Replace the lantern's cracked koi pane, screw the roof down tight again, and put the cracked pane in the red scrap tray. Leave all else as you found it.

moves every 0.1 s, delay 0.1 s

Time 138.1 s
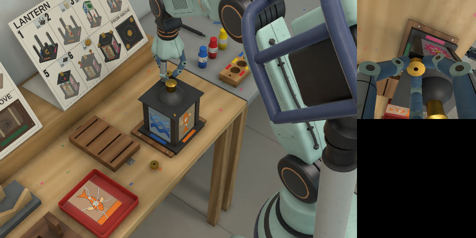C548 R492731502500600500569500427019t500481646i516509646m486508646e537630438

hold
Rt500513494i486491492m513489492
Rt500505498i495497498m504496498
Rt500499500i501501500m499501500
Rt500497500i503502500m497502500
R500501500500496500500t500495500i504502500m496502500
R500500500500485500500t500494500i505503500m493504500
R500499500500473500500t500497500m495503500
R500499500500459500500i502501500
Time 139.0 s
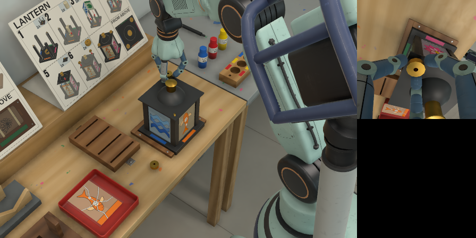C548 R492732502500600500575500434030t500475646i520511647m481511647e537630438

R500499500500450500500
R500499500500446500500
R500499500500447500500
R500499500500444500500
R500499500500444500500
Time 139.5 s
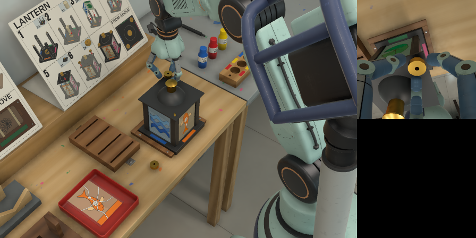C548 R492731502500600500598500519035t500474646i522512647m478512647e537630438

R500499501500445500500
R500500501500446500500
R500500500500447500500
R500500500500446500500
R500500500500445500500
